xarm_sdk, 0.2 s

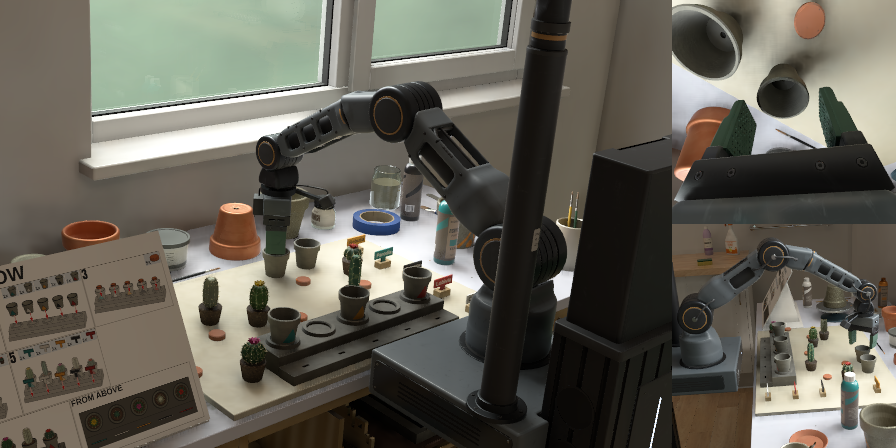R 624 47 87, -1 -1 -100, -77 64 0, 68. Base. Camera -858 1238 846, 69 -63 -35, -65 -75 7
arm.set_servo_cartesian([623.9, 46.7, 86.7, 179.9, -0.6, -129.5])
arm.set_gripper_position(615)
base.move(0.0, 0.0, 0.0)

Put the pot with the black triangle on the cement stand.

arm.set_servo_cartesian([623.4, 45.9, 80.6, 179.9, -0.6, -129.4])
